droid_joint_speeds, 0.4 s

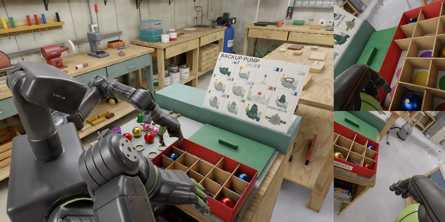R joints 145 78 -72 142 -59 108 -110, 218 -260 1124, 0 0 -100, 100 0 0, 96, tips 15 -12 123, 21 106 124, 4 106 125, -13 107 122, -28 104 102. L joints 101 50 -87 127 72 -73 57, 428 111 978, 0 0 -100, -92 40 0, 30, tips 15 -16 125, 15 -77 126, 6 -44 70, -10 -41 62, -21 -40 56. Torso joints 344. Base. Camera 72 -526 1531, 41 77 -48, 87 -49 -3

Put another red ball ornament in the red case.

[0.00, 0.00, 0.00, 0.00, 0.00, 0.00, -0.01, 0.00, 0.000, 0.000, 0.000, 0.000, 0.000, 0.000, 0.000, 0.000, 0.000, 0.000, 0.000, 0.000, 0.000, 0.000, 0.000, 0.09, 0.71, 0.03, 0.01, 0.41, 0.16, -0.68, 0.69, 0.000, 0.000, 0.000, 0.000, 0.000, 0.000, 0.000, 0.000, 0.004, 0.000, 0.000, 0.004, -0.001, 0.000, 0.004, -0.001, 0.000, 0.000, 0.000]
